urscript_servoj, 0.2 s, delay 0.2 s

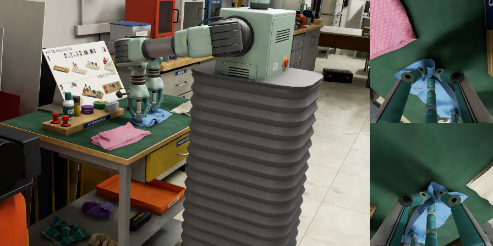R joints 76 33 -98 81 -123 89 16, 538 -205 820, -5 0 -100, -99 -13 5, 3, tips 0 -9 147, 5 5 147, -11 5 144. L joints 77 1 -101 68 -122 90 49, 510 -43 820, -5 0 -100, 99 12 -5, 4, tips 0 9 147, 7 -5 147, -10 -6 147. Torso joints 402. Base. Camera -470 1428 1382, 44 -85 -31, -88 -48 6
servoj([1.3276, 0.5699, -1.7086, 1.4059, -2.1512, 1.5504, 0.2802]) # right
rq_move(250) # right
set_thumb([0.000, -0.009, 0.147]) # right
set_index([0.005, 0.005, 0.147]) # right
set_middle([-0.011, 0.005, 0.144]) # right
servoj([1.3414, 0.0255, -1.7714, 1.1937, -2.1314, 1.5667, 0.8589]) # left
rq_move(248) # left
set_thumb([0.000, 0.009, 0.147]) # left
set_index([0.007, -0.005, 0.147]) # left
set_middle([-0.010, -0.006, 0.147]) # left
set_torso([0.402])
set_base([0.000, 0.000, 0.0000])

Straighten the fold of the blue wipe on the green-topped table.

servoj([1.3674, 0.6031, -1.7132, 1.4928, -2.1583, 1.5932, 0.3215]) # right
rq_move(231) # right
set_thumb([0.000, 0.012, 0.135]) # right
set_index([-0.019, -0.011, 0.127]) # right
set_middle([0.009, -0.005, 0.130]) # right
servoj([1.3784, 0.0512, -1.7657, 1.2795, -2.1283, 1.5967, 0.8903]) # left
rq_move(226) # left
set_thumb([0.000, -0.011, 0.134]) # left
set_index([-0.018, 0.011, 0.128]) # left
set_middle([0.015, 0.008, 0.129]) # left
set_base([0.000, 0.000, 0.0002])
